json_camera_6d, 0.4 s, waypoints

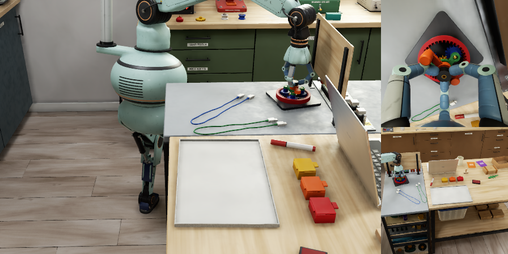R 380 -154 1689, 1 88 47, 47 41 -78, 22, tips 0 -20 131, 17 9 132, -16 9 132. Base. Camera 1621, 0 -88 -48
{"arm": {"position": [0.380, -0.154, 1.689], "rotation": [0.881, -0.228, 0.415, 0.473, 0.414, -0.778], "gripper": 0.022, "thumb": [0.000, -0.020, 0.131], "index": [0.017, 0.009, 0.132], "middle": [-0.016, 0.009, 0.132]}, "base": [0.000, 0.000, 0.000]}

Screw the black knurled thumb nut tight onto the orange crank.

{"arm": {"position": [0.380, -0.153, 1.688], "rotation": [0.962, -0.131, 0.241, 0.275, 0.456, -0.846], "gripper": 0.007, "thumb": [0.000, -0.016, 0.129], "index": [0.009, 0.006, 0.127], "middle": [-0.009, 0.004, 0.128]}, "base": [0.000, 0.000, 0.000]}
